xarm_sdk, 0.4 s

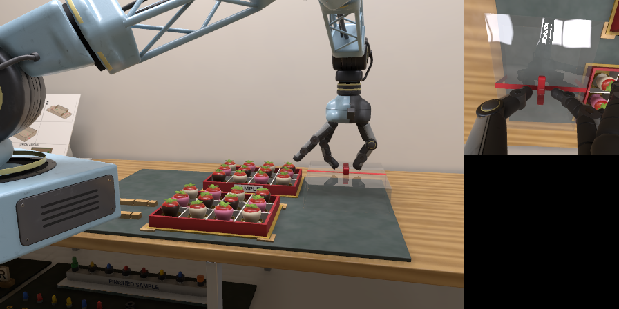R 848 -227 104, 0 0 -100, -33 94 0, 35, tips 0 -30 176, 30 125 157, 0 29 178, -30 121 160. Camera -206 -567 353, 81 54 -21, 55 -83 -2
arm.set_servo_cartesian([847.7, -226.7, 103.6, 180.0, 0.0, -160.6])
arm.set_gripper_position(198)
arm.move_thumb(0.0, -30.1, 176.4)
arm.move_index(30.3, 124.9, 156.6)
arm.move_middle(0.0, 28.6, 178.2)
arm.move_ring(-30.3, 121.1, 160.2)

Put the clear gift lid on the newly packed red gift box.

arm.set_servo_cartesian([847.8, -226.8, 98.8, 180.0, 0.1, -160.6])
arm.set_gripper_position(109)
arm.move_thumb(0.0, -20.9, 176.3)
arm.move_middle(0.0, 20.8, 178.2)
arm.move_ring(-30.3, 124.2, 157.2)
